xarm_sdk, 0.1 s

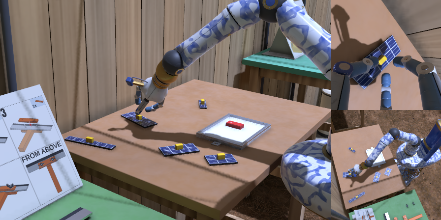R 734 85 56, 63 -14 -76, 19 -93 33, 30, tips 0 -23 146, 19 12 147, -19 12 147. Camera -203 1169 592, 57 -74 -36, -79 -62 2
arm.set_servo_cartesian([733.8, 85.2, 55.5, 156.9, -33.8, 25.2])
arm.set_gripper_position(178)
arm.move_thumb(0.0, -23.3, 146.2)
arm.move_index(19.5, 11.6, 146.6)
arm.move_middle(-19.4, 11.6, 146.6)

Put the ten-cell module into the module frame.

arm.set_servo_cartesian([738.7, 83.5, 50.3, 156.8, -33.9, 25.3])
arm.move_thumb(0.0, -23.2, 146.2)
arm.move_index(19.7, 11.8, 146.7)
arm.move_middle(-19.7, 11.8, 146.7)
